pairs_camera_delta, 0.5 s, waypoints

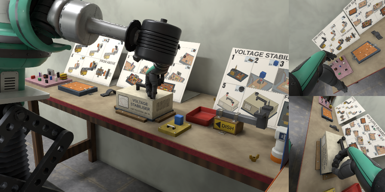R 31 -7 1169, 0 95 31, -30 -30 91, 17, tips 15 31 124, 23 63 125, 6 62 126, -10 40 60, -21 40 54. L -544 -279 1480, -1 95 32, -64 24 -73, 96, tips 15 12 123, 21 -106 124, 4 -106 125, -13 -107 122, -28 -104 102. Base. Camera 1192, 1 -95 -32

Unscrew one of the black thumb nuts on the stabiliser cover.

R: position x=-1 y=+2 z=-1 rotation rx=+0.6 ry=-56.4 rz=-18.4 grip=-15 thumb thumb_x=+2 thumb_y=+27 thumb_z=-11 index index_x=-2 index_y=-14 index_z=-5 middle middle_x=-1 middle_y=-15 middle_z=-7 ring ring_x=-1 ring_y=+2 ring_z=-3 little little_x=+0 little_y=+1 little_z=-3 | L: position x=+0 y=+0 z=+0 | base forward=+0 left=+0 turn_left=+0.0
